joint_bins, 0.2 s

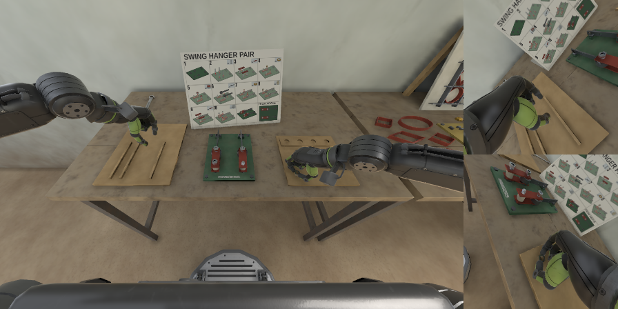R joints 109 74 -122 132 68 -43 28, 389 -221 12, 0 -1 -100, 80 60 -1, 5, tips 18 32 106, 18 60 108, 7 44 65, -10 42 58, -22 41 52. L joints 126 68 -121 119 80 -56 40, 466 266 114, 0 0 -100, -97 26 0, 22, tips 15 -21 124, 15 -72 125, 7 -44 74, -10 -40 66, -21 -39 59. Torso joints 327. Base. Head 0 50. Camera 98 0 461, 64 0 -77, 0 -100 0

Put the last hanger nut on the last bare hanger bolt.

131 114 137 131 129 119 146 0 128 128 128 128 128 128 128 128 128 128 128 128 128 128 128 128 128 128 128 128 128 128 56 128 128 128 128 128 128 128 128 128 128 128 128 128 128 128 128 128 128 128 128 128
